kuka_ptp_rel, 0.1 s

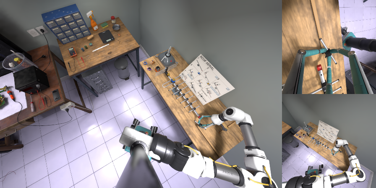R joints 36 91 -46 98 -77 92 85, 325 -459 85, -28 21 -94, -15 95 26, 16, tips 0 -16 198, 7 5 198, -15 9 199. Torso joints 336. Base. Camera 68 9 1035, 34 14 -93, 36 -93 -1

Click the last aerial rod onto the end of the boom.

PTP_REL {A1 -0.49, A2 -0.61, A3 -0.23, A4 -4.50, A5 3.64, A6 1.32, A7 2.63}
GRIP(17.0)
